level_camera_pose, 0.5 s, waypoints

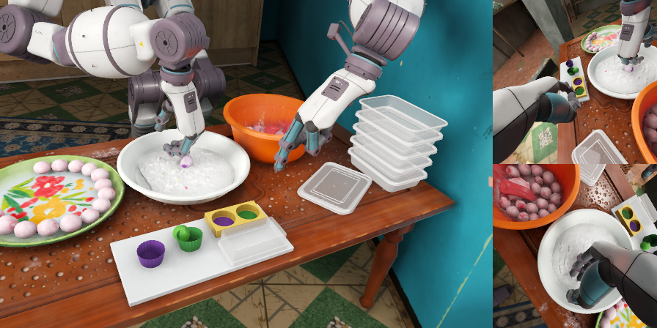R -147 437 793, -53 75 40, 59 67 -45, 30, tips 21 33 153, 33 83 155, 9 83 155. L 167 366 648, 8 97 21, 72 -21 67, 0, tips 44 -96 117, 41 -136 149, 7 -50 81. Camera 504, 5 53 85, 100 -9 0
R463609448447575540559567455030t500500500i500500500m500500500 L542591412508597521572479567000t500500500i500500500m500500500

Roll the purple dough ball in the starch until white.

R465608452464575556539567436029i501500500 L542591412508597521571479567000t501500500
